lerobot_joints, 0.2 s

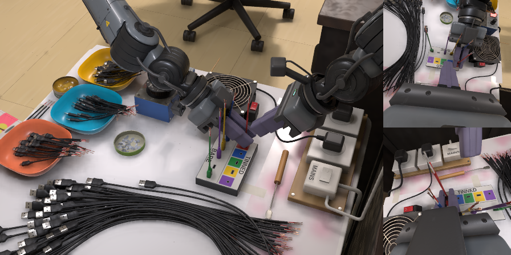R joints 17 20 -58 78 -33 -9 15, 382 76 44, 15 77 -61, 98 -20 0, 11. L joints 54 41 -86 84 -50 13 -156, 433 104 126, -13 -63 -76, -98 21 0, 0. Torso joints 338. Base. Camera 1107 116 780, -70 -15 -70, -19 98 -2
{"right_j1.pos": 17.4, "right_j2.pos": 19.9, "right_j3.pos": -57.9, "right_j4.pos": 77.8, "right_j5.pos": -32.5, "right_j6.pos": -9.2, "right_j7.pos": 14.5, "right_grip.pos": 12, "left_j1.pos": 54.2, "left_j2.pos": 41.0, "left_j3.pos": -86.0, "left_j4.pos": 84.4, "left_j5.pos": -49.5, "left_j6.pos": 12.9, "left_j7.pos": -156.4, "left_grip.pos": 0, "t1.pos": 338.1, "forward.pos": 0.0, "left.pos": 0.0, "turn_left.pos": 0.0}

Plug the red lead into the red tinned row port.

{"right_j1.pos": 17.3, "right_j2.pos": 19.4, "right_j3.pos": -58.2, "right_j4.pos": 76.8, "right_j5.pos": -32.1, "right_j6.pos": -9.1, "right_j7.pos": 14.0, "right_grip.pos": 0, "left_j1.pos": 54.2, "left_j2.pos": 41.1, "left_j3.pos": -86.0, "left_j4.pos": 84.5, "left_j5.pos": -49.6, "left_j6.pos": 12.9, "left_j7.pos": -156.4, "left_grip.pos": 0, "t1.pos": 337.6, "forward.pos": -0.1, "left.pos": 0.1, "turn_left.pos": 0.0}
